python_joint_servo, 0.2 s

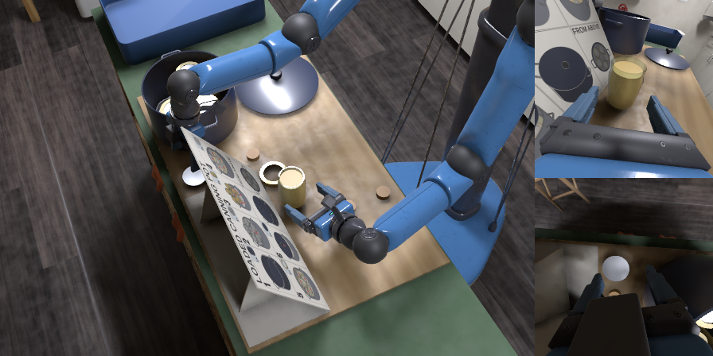R joints -5 52 49 0 -92 -4, 745 -151 89, 18 2 -98, 17 -99 1, 76. L joints 12 15 83 72 -95 97, 553 102 68, 15 -93 -32, -99 -16 0, 86. Torso joints 689. Base. Camera 941 781 1288, -23 -53 -82, -87 48 -6
right.servo_j([-0.094, 0.912, 0.864, 0.007, -1.598, -0.078])
right.gripper.move(0.076)
left.servo_j([0.211, 0.262, 1.451, 1.249, -1.664, 1.690])
left.gripper.move(0.086)
torso.move(0.689)
base.move(0.000, 0.000, 0.000)

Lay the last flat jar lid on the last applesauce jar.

right.servo_j([-0.094, 0.914, 0.859, 0.007, -1.594, -0.078])
left.servo_j([0.211, 0.263, 1.457, 1.252, -1.667, 1.697])
torso.move(0.686)
